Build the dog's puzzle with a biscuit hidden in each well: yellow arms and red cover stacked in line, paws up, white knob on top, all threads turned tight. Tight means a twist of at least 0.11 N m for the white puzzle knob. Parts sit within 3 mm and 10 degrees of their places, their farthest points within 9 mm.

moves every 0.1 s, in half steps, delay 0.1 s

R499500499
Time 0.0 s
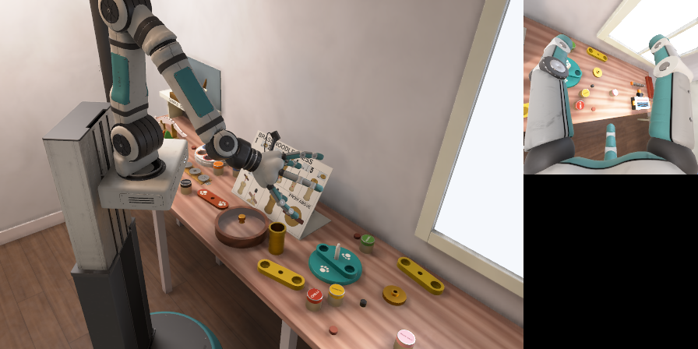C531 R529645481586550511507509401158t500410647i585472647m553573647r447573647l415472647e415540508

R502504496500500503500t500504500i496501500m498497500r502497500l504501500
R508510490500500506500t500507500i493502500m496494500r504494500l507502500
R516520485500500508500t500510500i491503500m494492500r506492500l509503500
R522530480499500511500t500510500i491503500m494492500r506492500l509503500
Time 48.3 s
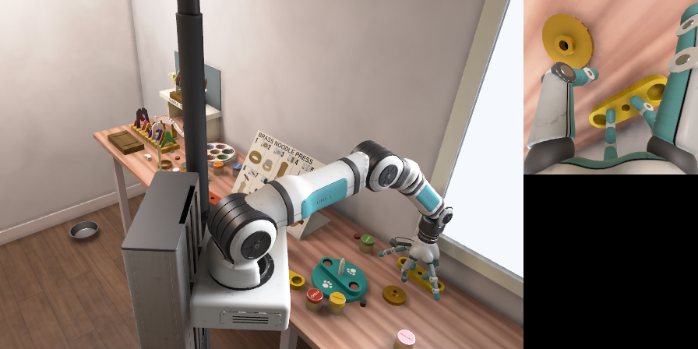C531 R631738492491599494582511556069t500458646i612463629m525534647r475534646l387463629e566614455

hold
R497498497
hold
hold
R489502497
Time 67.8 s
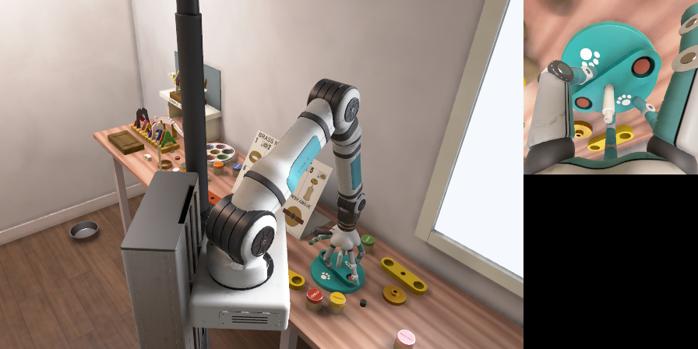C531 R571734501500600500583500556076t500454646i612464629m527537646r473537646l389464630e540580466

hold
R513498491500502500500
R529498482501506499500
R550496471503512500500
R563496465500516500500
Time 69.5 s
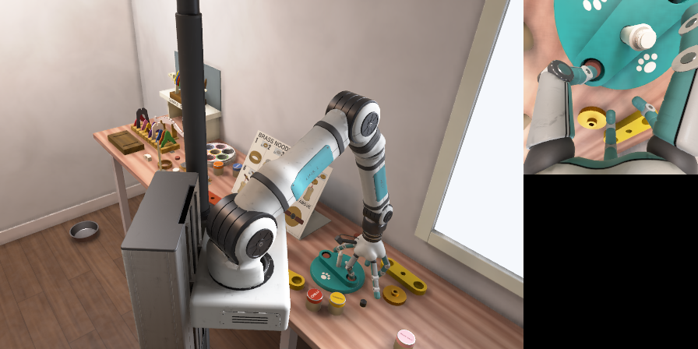C531 R590736492500600500590500543075t500454646i612464629m527537646r473537646l389464630e550585460

hold
hold
hold
R497486497501502499500t500502500m499499500r501499500l499500499
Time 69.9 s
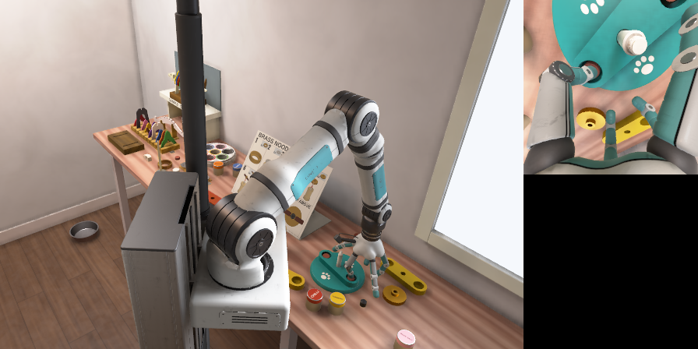C531 R589736493500600499590500543075t500455647i612464629m527537646r473537646l389464630e550585460

R500468497t500501500m500500501r500499500
R507450499t500505499i500500501m498497500r502497500l500500499
R520442501t500508498i498501503m496495499r504494499l502500501
R556456506t500501500i500500501m499498500r501498500l497499497
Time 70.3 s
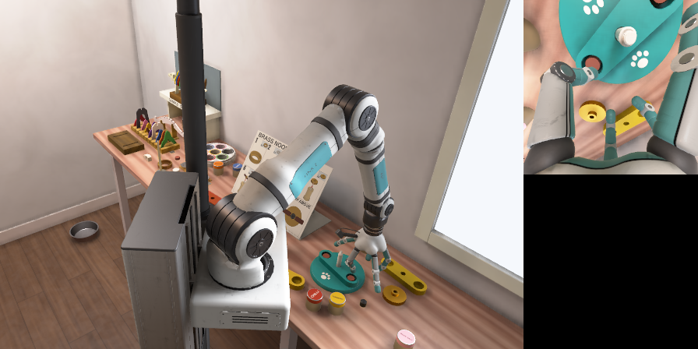C531 R590729493500600500590500543071t500458646i613463629m526536646r474535646l391465632e548581459

R591478512500498500500l498499498
R607494514500494500500m501501501l497499498
R606498513500490500500l497499498
R592498509500484500500l496499496
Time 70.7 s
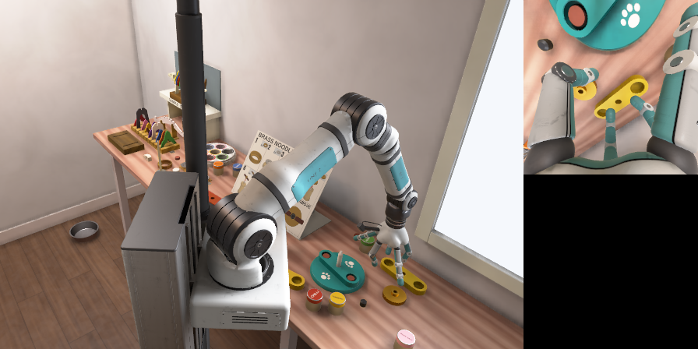C531 R612725496500600500589500546068t500458646i613464629m525535647r475534646l391464633e555588456

R576498510501480499500l496499497
R558498507501482499500l497499497
R541498504500486497500
R520498501499492499500
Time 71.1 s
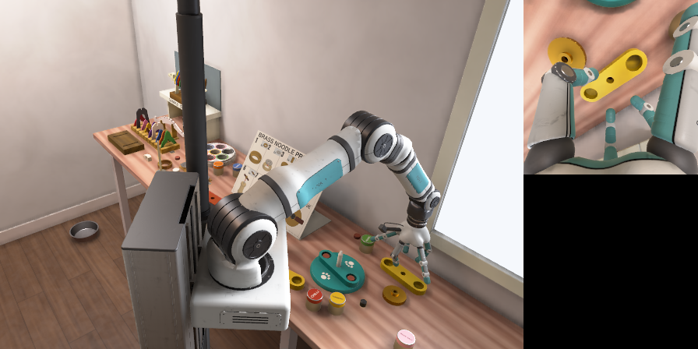C531 R626725498500600500582500557069t500458646i613464629m525535647r475534646l388463630e560596455

R504498499
hold
R497498497501500499500
hold
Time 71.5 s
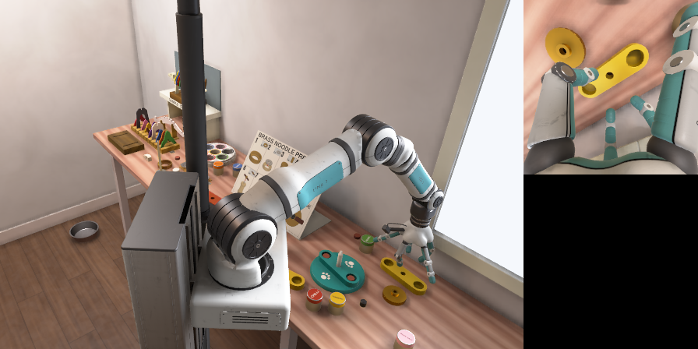C531 R627725498500600500581500558069t500458646i613464629m525535647r475534646l387463629e560597456

hold
hold
R499518499
R499542499
R497558497
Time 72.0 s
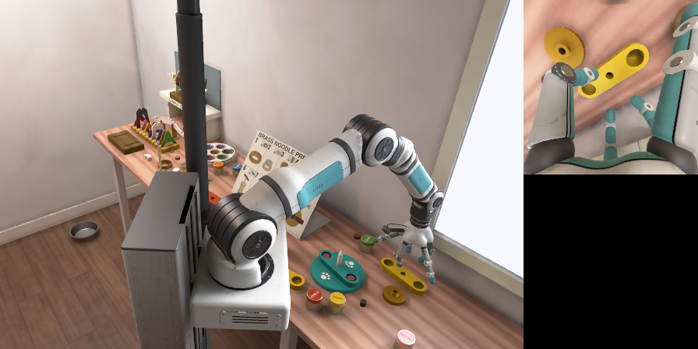C531 R627727498500600500581500558069t500458646i613464629m525535647r475534646l387463629e561598456

R499558499
R496548498
R496536498
R499524499
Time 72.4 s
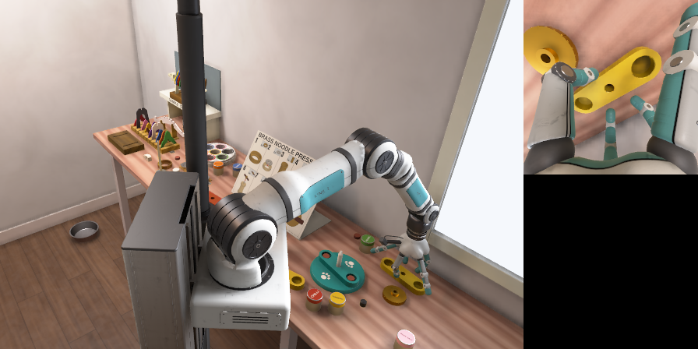C531 R627739498500600500581500558069t500458646i613464629m525535647r475534646l387463629e563607457

R499514499
R497506497
hold
hold
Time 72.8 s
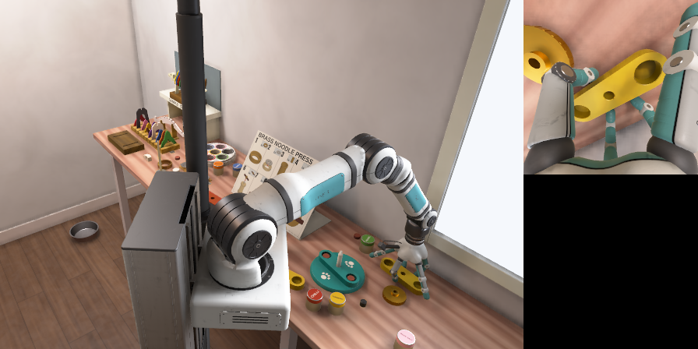C531 R627743498500600500581500558069t500458646i613464629m525535647r475534646l387463629e564610458

Rt500502500m498498500r501499500
Rt500505500m496496500r503496500
Rt500508500m495493500r505493500
Rt500510500m494491500r506492500
Rt500501500m499498500r501499500
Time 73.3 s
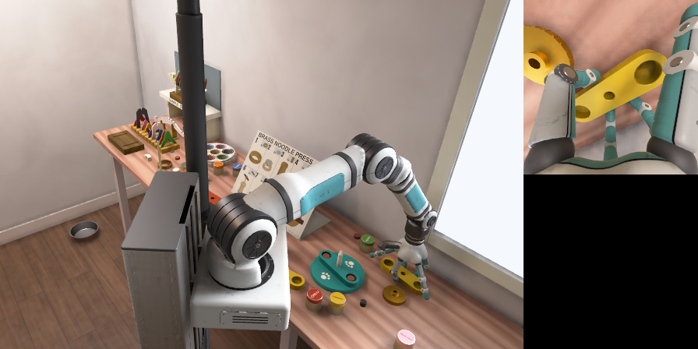C531 R627743498500600500581500558060t500462647i613464629m522531647r477531646l387463629e564610458

Rt500506497i498500501m497495497r503496498l503501503
Rt500513494i495501504m494491495r506491495l506502505
Rt500517493i493502506m492489494r508489494l506502505
R499494499i494502505r507489495l506502505
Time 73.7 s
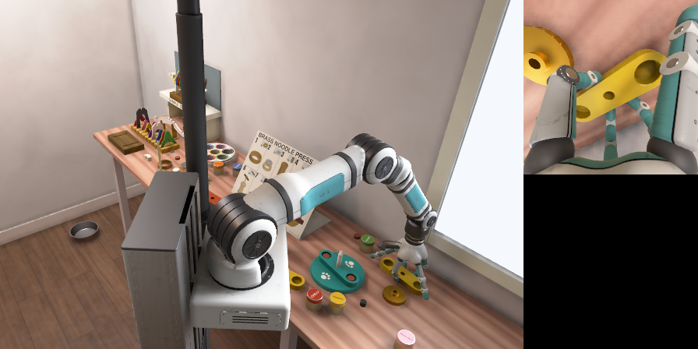C531 R627743498500600500581500558054t500464646i607465634m520529646r480529646l391465632e564610458

R499488499t500516494i496502503m493488496r507489496l506502505
R499476499i497501502r506489496l506502505
R497458497r506488496l506502504
R497438497l506502504
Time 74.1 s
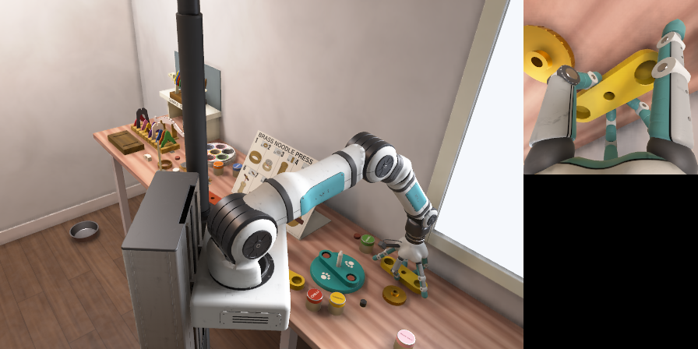C531 R627740498500600500581500558053t500465646i598468641m520528646r480529646l398467638e563607457

R499412499m494488495l506502504
R494396500i503499498l506502504
R469402501
R439420501
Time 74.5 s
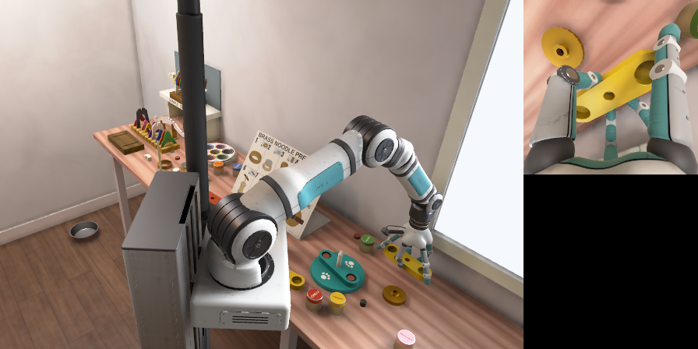C531 R626724498501600500581499558053t500465646i597468642m519528646r480528646l404469642e560596455

R411448502499502501500m495488495r505488495
R396470505
R389486503
R389492503501502501500
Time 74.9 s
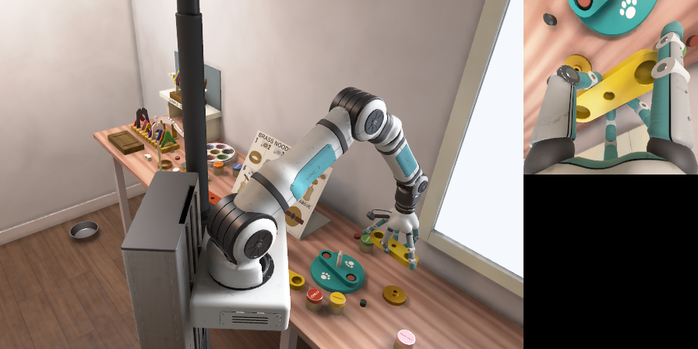C531 R607712500500600500582500558053t500465646i599468641m519528646r480528646l406469644e547577455

R388496504501504501500
R391496504t500517493r504488496
R401498503
R413498503500502500500
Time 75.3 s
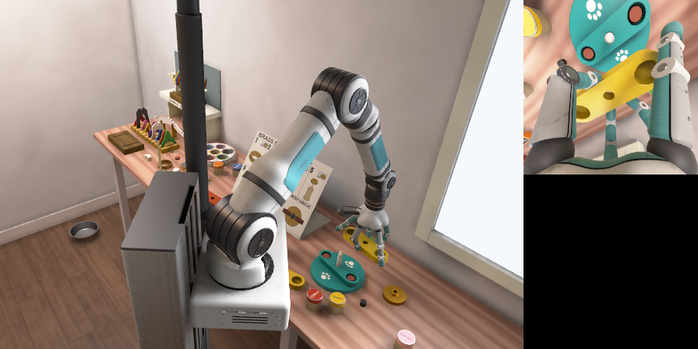C531 R584712501500600500583499556053t500465646i599468641m519528646r480528646l406470644e537568456

R433498501
R453498499m496488496r504487496
R477498499
R490498498
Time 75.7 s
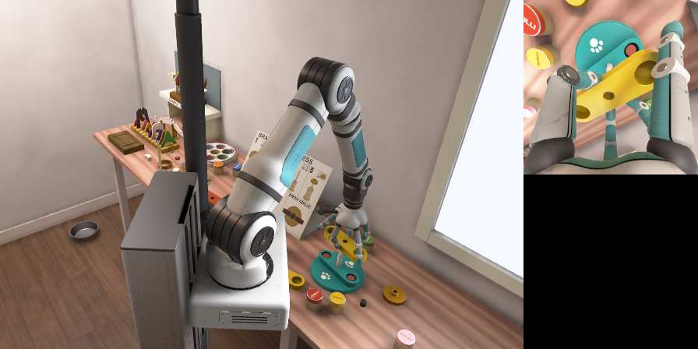C531 R572712501501600500583499555053t500465646i599468641m519528646r480528646l406470644e532566457

hold
R499498499
hold
hold
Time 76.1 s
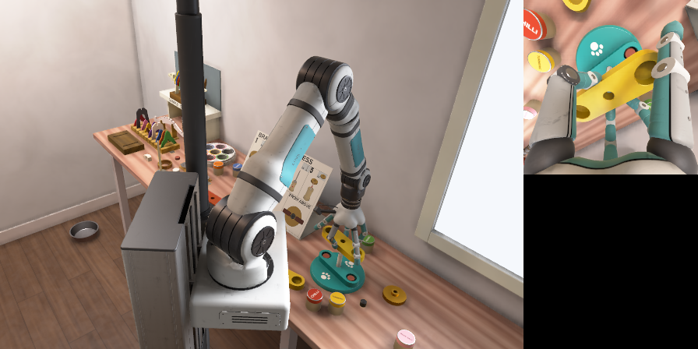C531 R571712501500600500583500555053t500465646i599468641m519528646r479528646l406470644e532566457

Rm497487495r504487495
hold
R497500497
R497508497
R497518497
R499524499
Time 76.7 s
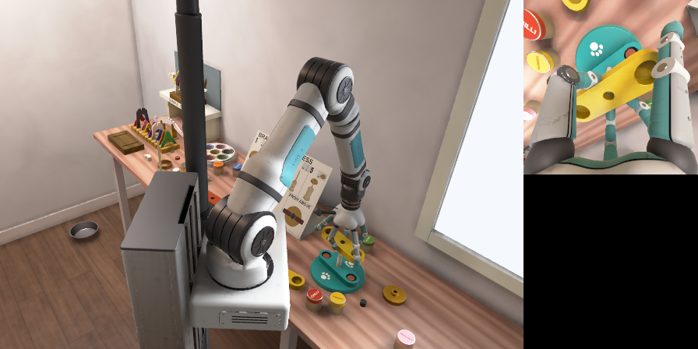C531 R571714501500600500583500555053t500464646i599468641m520528646r480528646l406470644e533566458

R499526499
R499524499
R499518499m498487496r503486495
R499514499
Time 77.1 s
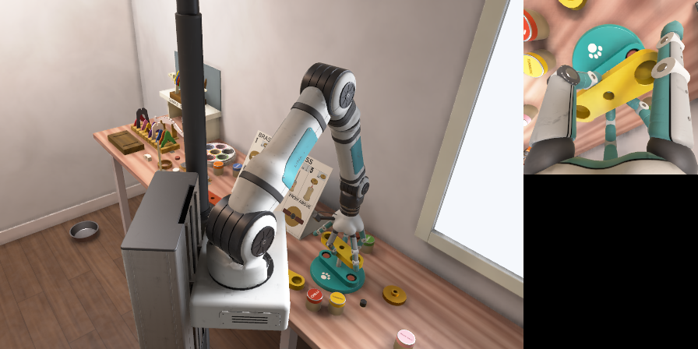C531 R571720501500600500583500555053t500464646i599468641m520528646r480528646l406470644e535570461

R497516497
R499522499
R499528499
R497532497
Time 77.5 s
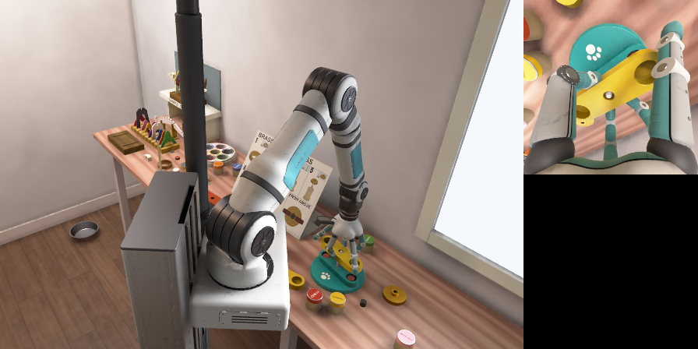C531 R571725501500600500583500555053t500464646i599468641m520528646r479528646l406470644e537574463

R497532497
R497532497
R499530499
R499522499
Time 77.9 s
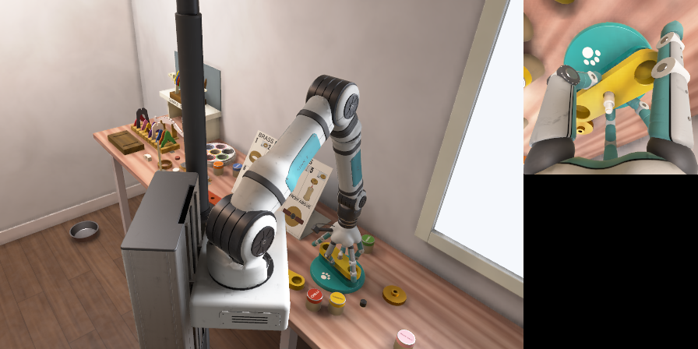C531 R571732501500600500583500555053t500464646i599468641m520528646r479528646l406470644e540579466

R497512497
hold
Rm498487496r502486495
hold
hold
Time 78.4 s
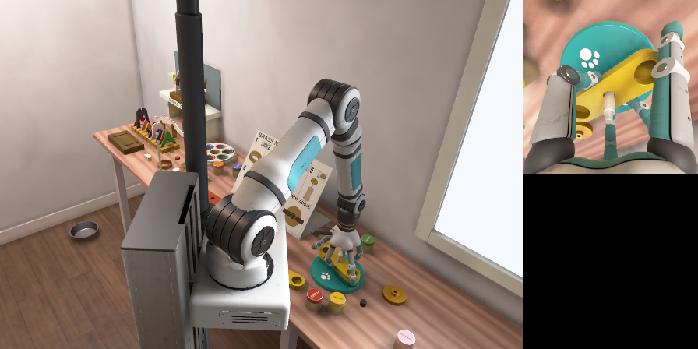C531 R571734501500600500583500555053t500464646i599468641m520528646r479527646l406470644e540580466

R499498499t500509497i501500500m499493498r501493498
R499500499t500501500m500499500r501500500
Rt500499500m500501500r500501500
Rm501501500r499501500
Ri499500501
R499496499t500499500i500500501m501501500r499501500
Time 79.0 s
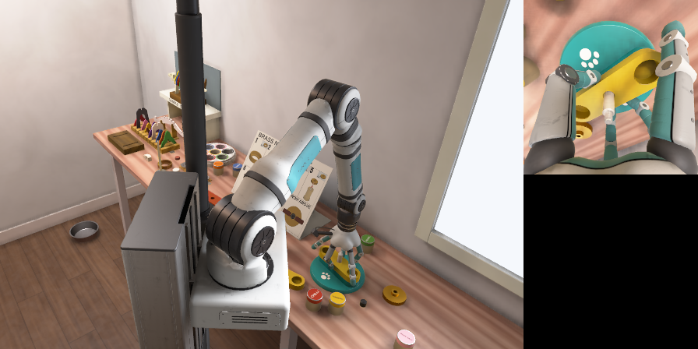C531 R571734501500600500583500555057t500462647i599468640m520529646r479529646l406470644e540581466

R497480497t500495500i501500500m504504500r496504500l499500499
R497464497t500494500i507498495m505505500r496505500l490497493
R499468499t500497500i506498496m503504500l489496492
R499484499i506498495l487496491
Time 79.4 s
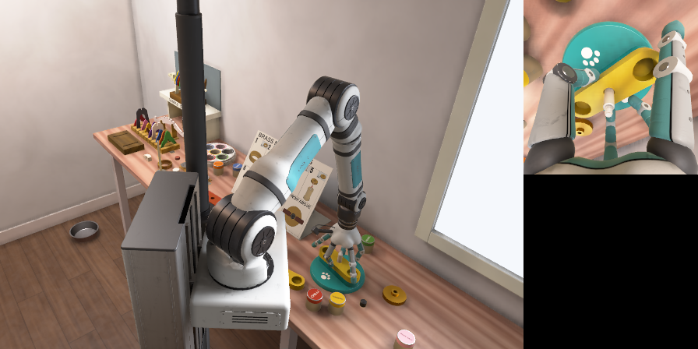C531 R571730501500600500583500555067t500457647i602467638m524533646r476533646l402468641e539577465

R499494499i505498496l489496492
Ri505498496l492497493
hold
Ri504499496l497499497
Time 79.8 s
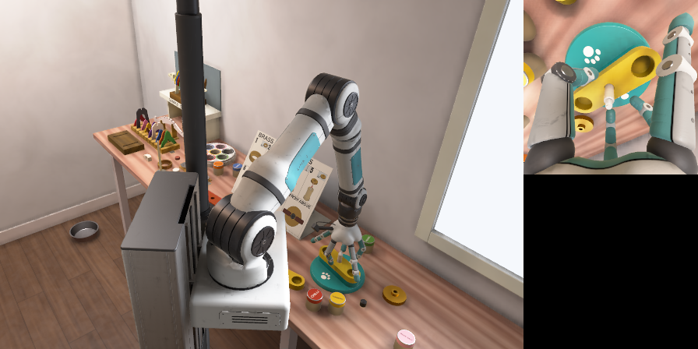C531 R571729501500600500583500555069t500457647i606465635m524534646r475534646l390464632e538577464

Ri503499496m501500500l497499497
Rt500493502i499500500m504506502r496505502l500501500
Rt500479504i491503507m513518504r487518504l509503507
Rt500465502i482506512m522530502r478530502l518506511
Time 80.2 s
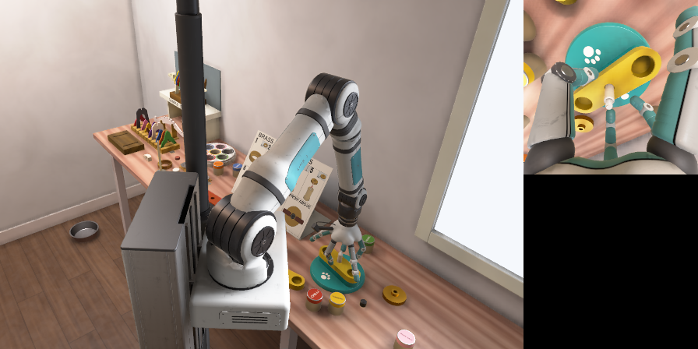C531 R571729501500600500583500555076t500453648i609465632m527537648r473537647l393465634e538577464

Rt500461498i479507513m523532498r477532498l519506510
Rt500474496i484505509m516522496l514505506
Rt500486497r492511497
hold
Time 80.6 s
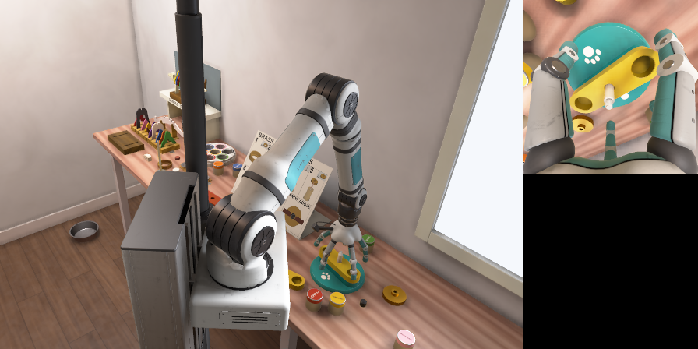C531 R571729501500600500583500555158t500413647i588471646m551570648r449570647l413472646e538577464

hold
R500484500t500506500i498501500m499499500r501499500l503501501
R503474506t500511500i495502500m497496500r503496500l506502501
R514478530t500512500i492503500m495493500r505493500l509503501
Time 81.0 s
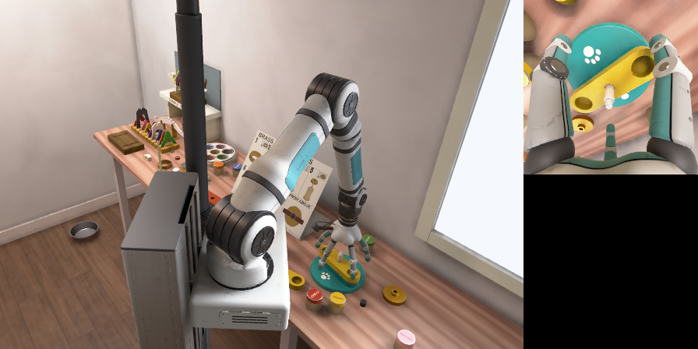C531 R571728501500600500583500555158t500411647i585472647m552572647r447572647l415473646e538576464

R530488557t500509500i491503500m494492500r506492500l510503500
R543496580t500506499i490503499m494492499r506492499l510503499
R545498586t500505499i490503499m494492499r506492499l509503499
R532498563500498500500t500504500i490503500m494491500r506492500l509503500
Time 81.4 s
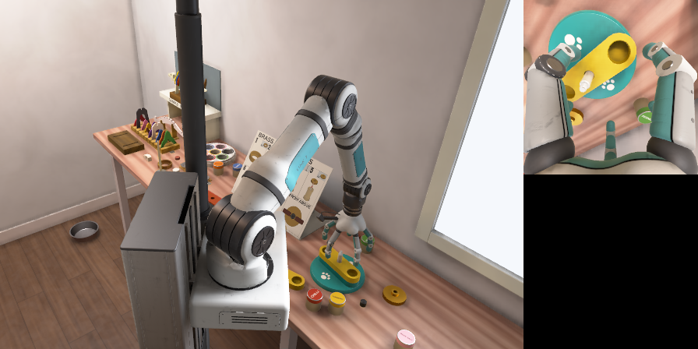C531 R579725515500600500583500555134t500425647i572476647m544561647r455561647l428477647e539582469

R515496529500496500500t500505500i490503500m494491500r506491500l510503500
R505496512500494500500t500506500i489504500m494491500r507491500l511503500
R505496512501492499500t500507500i489504500m493491500r507490500l511503500
R505498512501492499500t500508500i489504500m493491500r507491500l511503500
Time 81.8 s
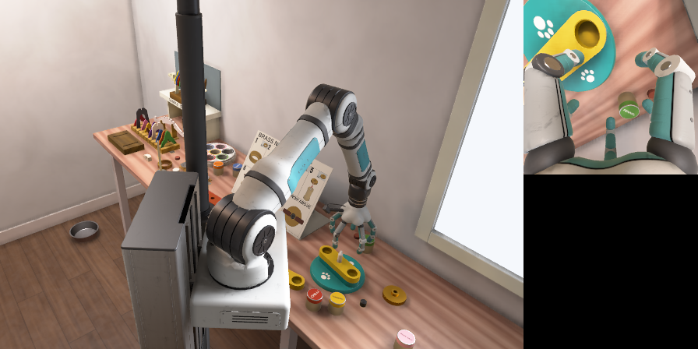C531 R582725522500600499582501558116t500431647i562480647m538552646r462552647l439480647e540585470

R507498510500492500500t500508500i489503500m493490500r507491500l511504500
R505498512500492500500t500508500i489503500m493490500r507491500l511504500
R505498512500492500500t500508500i489504500m493490500r507490500l511504500
R505498512501492499500t500509500i489504500m493490500r507490500l511504500
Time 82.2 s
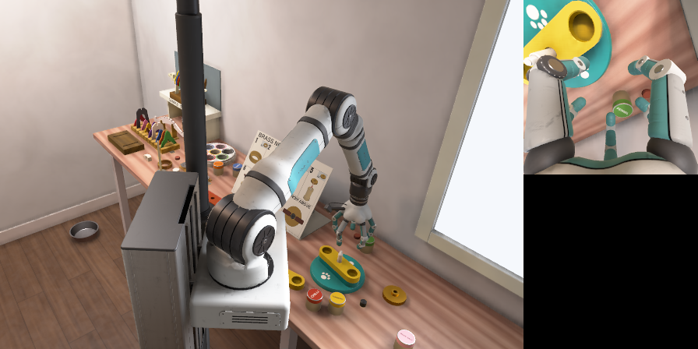C531 R584725525500600499578500563088t500442647i547484647m529539647r471540647l453485647e540587472

R505498512501492499500t500510500i489504500m493490500r507490500l512504500
R505498512500490500500t500511500i489504500m493491500r507490500l512504500
R505498512500490500500t500511500i489504500m493491500r507490500l512504500
R505498512500492500500t500511500i489503500m497496500r506491500l507502500
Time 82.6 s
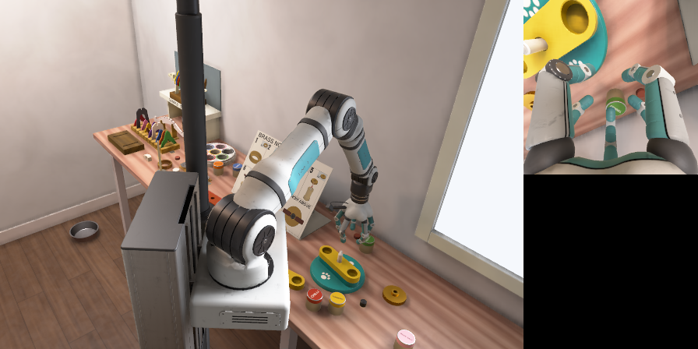C531 R585725528500600500574500567065t500452647i536489647m521529647r478530647l465489647e541589472

R505496512500492500500t500511500i495501500m497496500r503496500l505502500
R505496512500492500500t500511500i496501500m498496500r502497500l504501500
R505498512500492500500t500511500i498501500m498497500
R505498512500492500500t500503498i492503497m496494497r505494497l508502497
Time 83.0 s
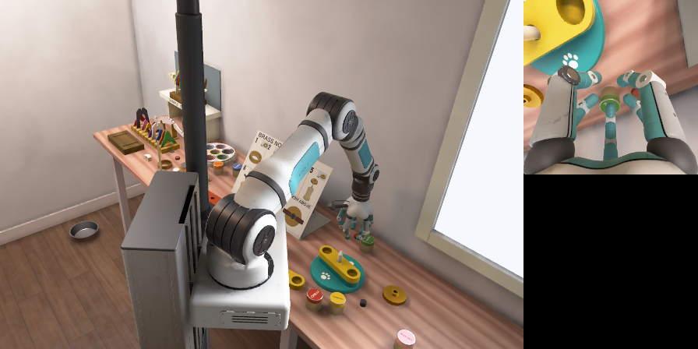C531 R587725531500600499570500572044t500466647i527491647m517524647r483523647l473491647e541591473

R505498512501492499500t500501500i499500500m499499500r501499500l501500500
R505498512501492499500t500502500
R505498512500492500500t500506499i495502498m497496498r503495498l505502498
R505498512500492500500t500500501i501500500m500501500r499501500l499500500
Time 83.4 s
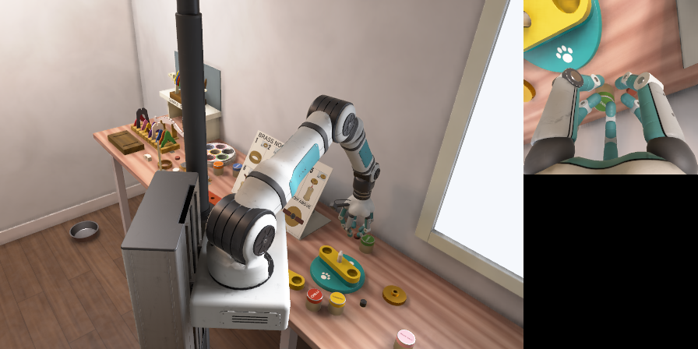C531 R589725534500600500565500576037t500471646i524492646m515521646r485520646l476492646e541593474

R505496512500492500500t500500501i499500500m499500500r500501500l500500499
R505496512500492500500t500499501i504499502m502503502r498504502l496499502
R506498513500490500500l497499501
R505498512500490500500
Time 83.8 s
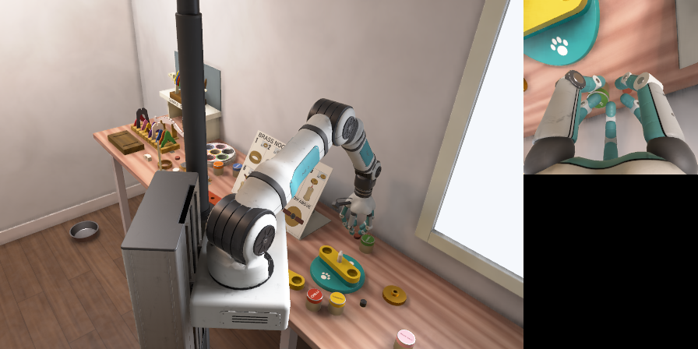C531 R590725537500600499560501580036t500473647i524492646m515521646r485521647l476492646e542597476

R507496510501492499500
R507496510503492500500r499500500
R505498512500492500500
R505500512500492500500
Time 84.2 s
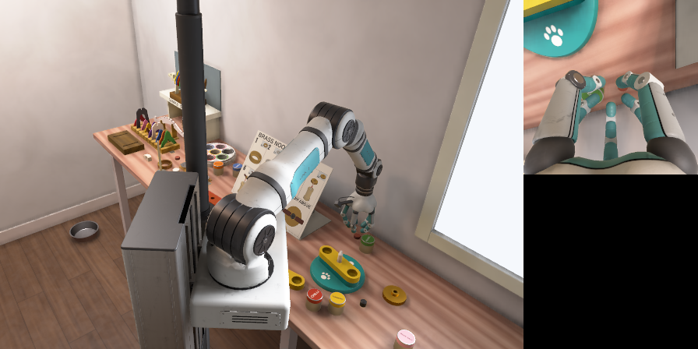C531 R592725539500600500555500584037t500473647i525492647m515521647r485521647l474492647e542598476

R505498512500492500500
R505496512500492500500
R505498512500492500500
R505498512501492499500
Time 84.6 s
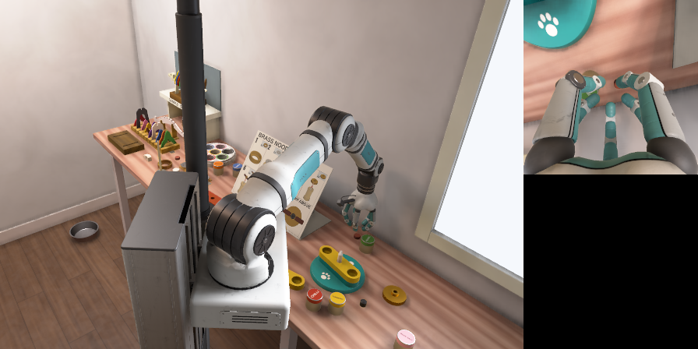C531 R594725543500600499549501587037t500473647i525492647m515521647r484521647l474492647e543603478

R505496512501492499500
R505496512500492500500
R505498512500492500500
R507498510500492500500
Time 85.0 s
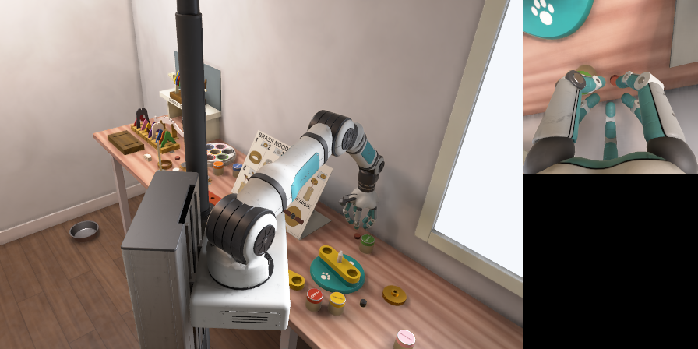C531 R595725545500600500545500590037t500473647i525492647m515521647r484521647l474492647e543605478

R507496510501490499500
R504498507500492500500
R502498509500492500500
R501498507500492500500
